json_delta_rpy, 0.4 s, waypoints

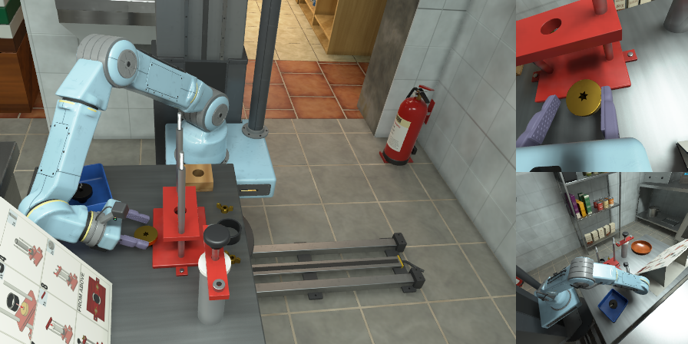R 522 -160 37, 0 88 -47, 100 -1 0, 62. Camera 1186 -103 804, -74 19 -65, 16 98 11

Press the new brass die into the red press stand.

{"arm": {"position": {"x": 0.2, "y": -0.3, "z": 0.0}, "grip": 0.31}}
